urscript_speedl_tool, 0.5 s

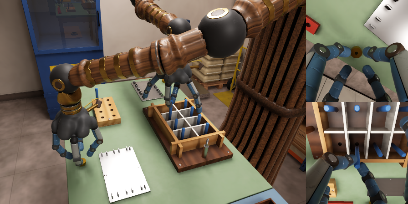R 96 480 764, 0 100 0, -41 0 -91, 6, tips 0 -13 178, 114 0 177, 0 12 179, -114 0 177. L -221 569 554, 1 100 0, 97 -1 23, 41, tips 0 30 179, 31 0 179, 0 -31 179, -31 0 179. Base. Camera 1475, 3 53 84, 100 -5 0

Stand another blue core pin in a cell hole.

speedl(in_tool([0.000, 0.001, 0.055, 0.00, 0.00, 0.00]), a=5) # right
rq_move(255) # right
set_thumb([0.000, 0.000, 0.000]) # right
set_index([0.000, 0.000, 0.000]) # right
set_middle([0.000, 0.000, 0.000]) # right
set_ring([0.000, 0.000, 0.000]) # right
speedl(in_tool([0.000, 0.000, 0.000, 0.00, 0.00, 0.00]), a=5) # left
rq_move(201) # left
set_thumb([0.000, 0.000, 0.000]) # left
set_index([0.000, 0.000, 0.000]) # left
set_middle([0.000, 0.000, 0.000]) # left
set_ring([0.000, 0.000, 0.000]) # left
set_base([0.000, 0.000, 0.000])
